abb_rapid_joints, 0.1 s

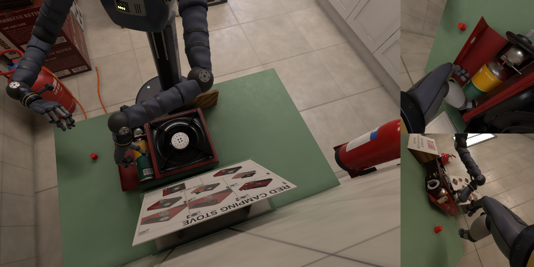R joints 28 38 -25 84 119 -57 -108, 588 -155 140, 54 56 -63, -16 80 57, 42, tips 15 18 124, 23 75 125, 6 75 126, -10 41 66, -21 39 60. L joints 65 22 -66 73 52 -79 -25, 639 146 90, 9 52 -85, -45 78 44, 64, tips 15 -7 125, 23 -88 126, 7 -83 125, -10 -40 65, -21 -39 59. Torso joints 714. Base. Camera 807 434 902, -38 -8 -92, -23 97 1
T_ROB_R: MoveAbsJ [28.1,38.1,-25.4,83.7,119.0,-56.5,-108.2], vmax, fine, tool0;
T_ROB_R: g_MoveTo 41.7;
T_ROB_R: Set_thumb [14.9,18.4,124.5];
T_ROB_R: Set_index [23.4,75.1,125.1];
T_ROB_R: Set_middle [6.1,75.2,125.7];
T_ROB_R: Set_ring [-9.9,40.7,65.7];
T_ROB_R: Set_little [-21.4,38.7,60.0];
T_ROB_L: MoveAbsJ [64.5,22.3,-66.3,72.9,51.6,-78.8,-25.3], vmax, fine, tool0;
T_ROB_L: g_MoveTo 63.8;
T_ROB_L: Set_thumb [15.1,-6.9,125.0];
T_ROB_L: Set_index [23.4,-88.1,125.7];
T_ROB_L: Set_middle [6.8,-83.2,125.3];
T_ROB_L: Set_ring [-9.7,-40.0,64.6];
T_ROB_L: Set_little [-21.2,-38.9,59.0];
Set_torso [713.9];
Set_base [0.0,0.0,0.0];

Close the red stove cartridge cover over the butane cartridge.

T_ROB_R: MoveAbsJ [28.0,38.2,-25.4,83.8,119.0,-56.5,-108.1], vmax, fine, tool0;
T_ROB_R: g_MoveTo 41.9;
T_ROB_R: Set_thumb [14.3,17.9,124.7];
T_ROB_R: Set_index [23.2,74.8,125.7];
T_ROB_R: Set_middle [5.8,74.8,125.5];
T_ROB_R: Set_ring [-10.0,40.8,65.8];
T_ROB_R: Set_little [-21.2,38.6,60.0];
T_ROB_L: MoveAbsJ [65.3,24.6,-63.3,77.0,54.0,-79.6,-24.2], vmax, fine, tool0;
T_ROB_L: g_MoveTo 63.6;
T_ROB_L: Set_thumb [15.1,-1.9,125.0];
T_ROB_L: Set_index [23.4,-91.1,125.7];
T_ROB_L: Set_middle [5.8,-92.2,125.3];
T_ROB_L: Set_ring [-9.7,-40.0,65.6];
T_ROB_L: Set_little [-21.2,-38.9,60.0];
Set_base [0.1,0.0,-0.1];
